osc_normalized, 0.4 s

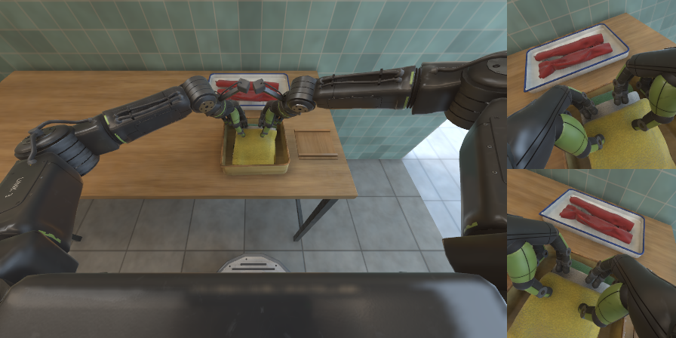R 551 -33 85, -13 36 -93, 99 -1 -14, 35, tips 15 22 124, 23 72 125, 6 72 125, -10 40 66, -21 39 60. L 553 36 83, -14 -38 -91, -99 1 15, 34, tips 15 -22 124, 24 -71 125, 7 -72 125, -10 -40 66, -21 -40 59. Base. Head 0 57. Camera 94 0 545, 54 0 -84, 0 -100 0

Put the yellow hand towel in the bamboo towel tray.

[-0.008, -0.003, 0.147, 0.000, -0.016, -0.001, 0.28, 0.000, 0.000, 0.000, 0.000, 0.000, 0.000, 0.000, 0.000, 0.000, 0.000, 0.000, 0.000, 0.000, 0.000, 0.000, 0.003, 0.023, 0.151, 0.001, -0.019, 0.001, 0.29, 0.000, 0.000, 0.000, 0.000, 0.000, 0.000, 0.000, 0.000, 0.000, 0.000, 0.000, 0.000, 0.000, 0.000, 0.000, 0.000, 0.000, 0.000, 0.000, 0.000]
